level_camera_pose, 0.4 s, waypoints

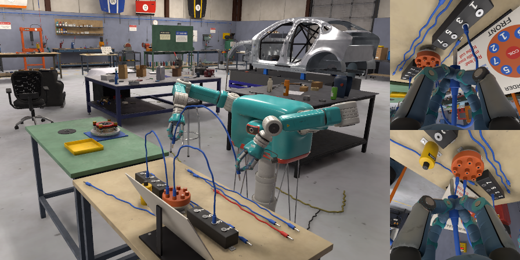R -92 505 1589, -11 85 -51, 69 -30 -66, 6, tips 0 -6 119, 5 0 120, 0 14 121, -18 0 122. L 196 518 1251, -51 86 2, 46 29 -84, 7, tips 0 4 119, 6 0 120, 0 -16 122, -16 0 122. Base. Camera 803, 1 28 96, 100 -2 0
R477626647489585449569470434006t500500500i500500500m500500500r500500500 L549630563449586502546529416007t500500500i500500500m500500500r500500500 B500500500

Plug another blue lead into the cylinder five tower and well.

R476644626473577442547458422000t500518486i472500474m498472479r534498473 L530650568438577487564541435000t500483486i471500474m500532476r533500475
